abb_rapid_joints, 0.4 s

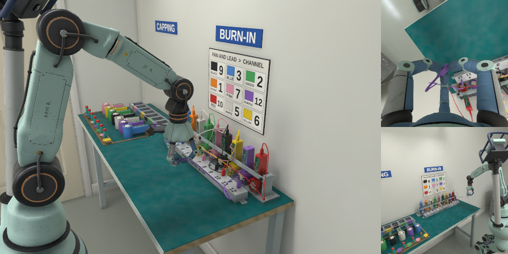R joints 1 1 115 1 54 -35, 373 -7 207, 0 0 -100, 83 55 0, 14, tips 0 -14 132, 15 9 131, -11 6 132. Torso joints 208. Base. Camera -26 -803 683, 45 81 -37, 87 -49 -1
MoveAbsJ [1.3,0.9,115.0,0.5,54.1,-35.0], vmax, fine, tool0;
g_MoveTo 13.9;
Set_thumb [0.0,-14.5,132.0];
Set_index [15.1,8.6,131.3];
Set_middle [-11.3,6.4,131.7];
Set_torso [207.8];
Set_base [0.0,0.0,0.0];

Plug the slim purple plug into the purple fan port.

MoveAbsJ [2.8,0.9,112.4,0.4,56.5,-32.7], vmax, fine, tool0;
g_MoveTo 0.1;
Set_thumb [0.0,-11.5,131.0];
Set_index [12.1,6.6,129.3];
Set_middle [-7.8,2.9,129.2];
Set_base [0.1,0.2,0.0];
